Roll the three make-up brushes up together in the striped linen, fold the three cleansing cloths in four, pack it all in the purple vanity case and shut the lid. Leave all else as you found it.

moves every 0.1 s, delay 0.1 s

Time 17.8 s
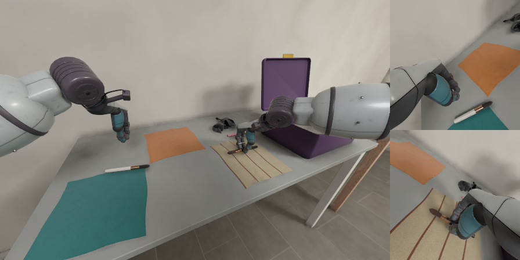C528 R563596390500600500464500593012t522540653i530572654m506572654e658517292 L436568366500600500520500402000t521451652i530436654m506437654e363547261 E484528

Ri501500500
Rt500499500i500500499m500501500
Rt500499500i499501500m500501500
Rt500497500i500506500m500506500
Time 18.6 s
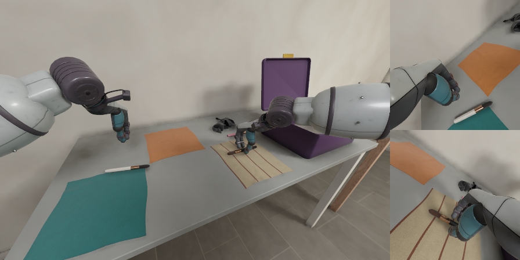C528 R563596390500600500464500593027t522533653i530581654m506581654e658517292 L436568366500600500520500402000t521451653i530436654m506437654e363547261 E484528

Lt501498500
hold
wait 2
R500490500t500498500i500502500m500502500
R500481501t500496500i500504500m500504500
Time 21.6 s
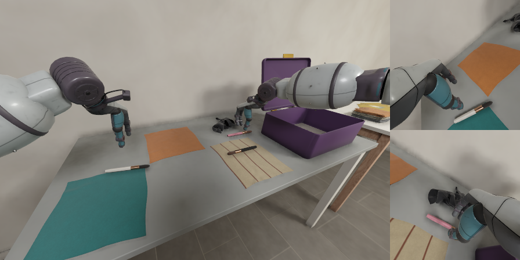C528 R571586431500600500468500595038t521529653i530587654m506587654e639510311 L436568366500600500520500402044t522485657i527389658m508452612e363547261 E484528

Lt500521496
Lt499512497m500498496
Lm500498496
hold
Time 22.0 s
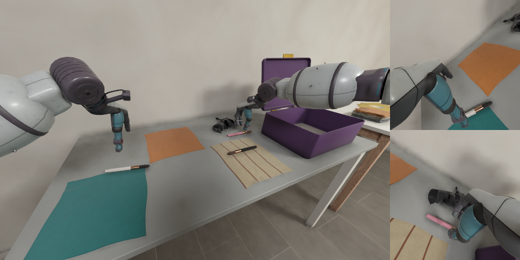C528 R571586431500600500468500595038t521529653i530587654m506587654e639510311 L436568366500600500520500402083t521512652i521371653m509447595e363547261 E484528

Lm500499499
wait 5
R500501500t500501500i500499500m500499500 L500502498t500498501i500508502
R500502500 L501505496t500495501i500512502
R500503500 L501508494t500492501i500514501
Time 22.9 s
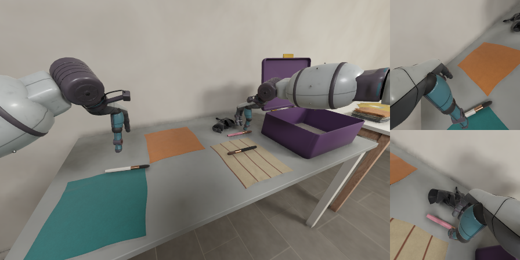C528 R571586431500600500468500595037t521529653i530586654m506587654e639510311 L436568366500600500520500402082t521513652i521375654m509446593e363547261 E484528

R499504501500499499500e500504501 L501510494t500489501i500511500
R499505501 L502511493t500489501i500510500
R499506500 L502512494t500493499i500510499
R499505500 L501512494t500495499i500511493
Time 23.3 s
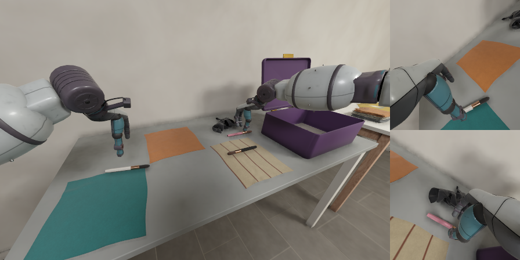C528 R571588431500600500468500595036t521530653i530586654m506586654e639511311 L437573363500600500520500402061t522499654i521391655m509446593e362549259 E484528

R499504500 L501511494t500494499i502510487
R499504500 L501511495t500491500i503509484
R499505500500499500500 L501512496t500491498i503509488
R500505501 L501512496t501490492i502509494
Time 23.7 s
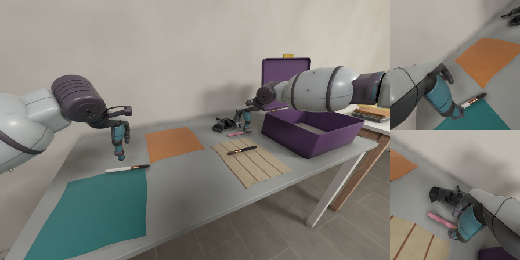C528 R571590431500600500467500595036t521530653i530586654m506586654e639512312 L437577361500600500520500402045t522491653i524406639m509446593e361552257 E484528

R500505501 L501512497t502489484i500504498
R500505500 L500511497500499500500t502490482i500503499
R500505499 L500512498t501491488i500503500e499502498
R500505500 L500512499t500491495
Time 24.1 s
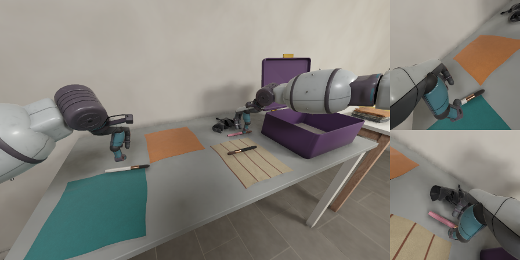C528 R571592432500600500467500594036t521530653i530586654m506586654e638512312 L437582359500600500521500402028t524477636i525413635m509446593e361554256 E484528

R500505500 L500512499t500501502i500501500
R500505500 L500511499t500500501i500503499m500500498
R500504500 L500510499t500503499i500501500m499500500
R500503500 L500507499t500497498m500500501
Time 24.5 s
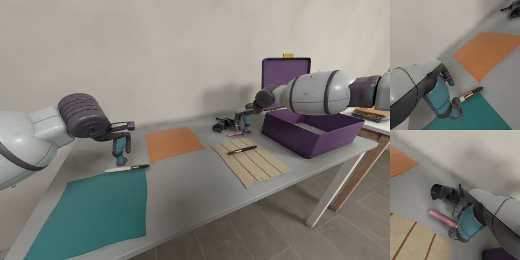C528 R571594431500600500467501594036t521530653i530586654m506586654e638513312 L437587359500600500521500402023t524474635i525416635m509446592e360556255 E484528

L500506500t500496498m500500501
R500501500 L500503500i500502499m500500499
Lt500499500i500499500m500500499
Li500500499m500500501
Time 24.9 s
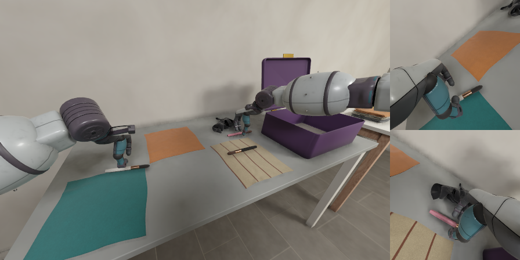C528 R571595431500600500467501594036t521530653i530586654m506586654e638513313 L437589359500600500521500402019t524470633i526417635m508446592e360557254 E484528

Lt500498500i500499500m500500501
hold
R500501500
R500502500
R500502500
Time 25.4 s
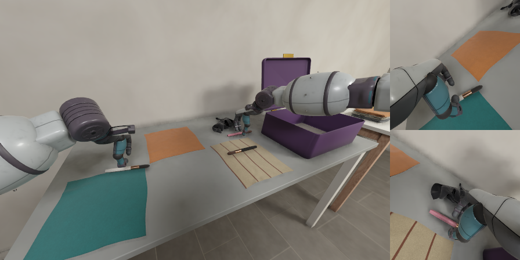C528 R571595431500600500467500594036t521530653i530586654m506586654e638513313 L437589359500600500521500402018t524469633i526416635m508446593e360557254 E484528

R500502500
R500502500
R500503500
R500503500
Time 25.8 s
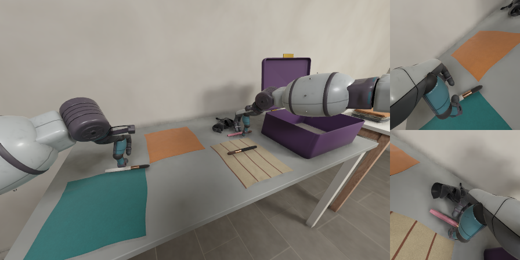C528 R571596431500600500467500594036t521530653i530586654m506586654e638513313 L437589359500600500521500402018t524469633i526416635m508446593e360557254 E484528

hold
R500502500
R500502500
R500503500
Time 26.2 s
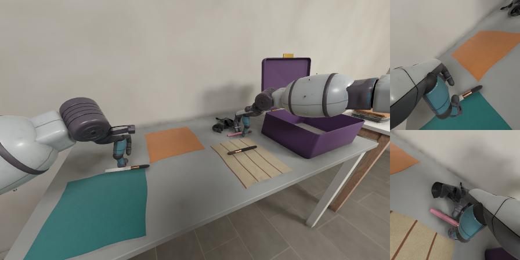C528 R571597431500600500467500594036t521530653i530586654m506586654e638514313 L437589359500600500521500402018t524469633i526416635m508446593e360557254 E484528

R500503500
R500500500
hold
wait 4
Rt500501500
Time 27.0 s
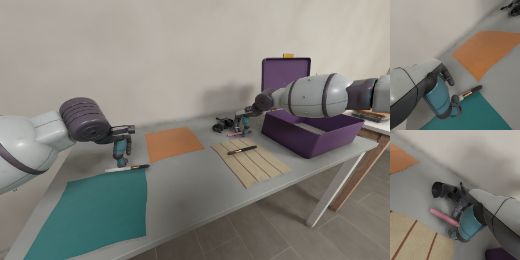C528 R571597431500600500467501594036t521530653i530586654m506586654e638514313 L437589359500600500521500402018t524469633i526416635m508446593e360557254 E484528

Rt500505500i500496500m500496500
hold
Rt500505500i500496500m500495500
Rt500504500i500496500m500495500
Rt500504500i500496500m500495500
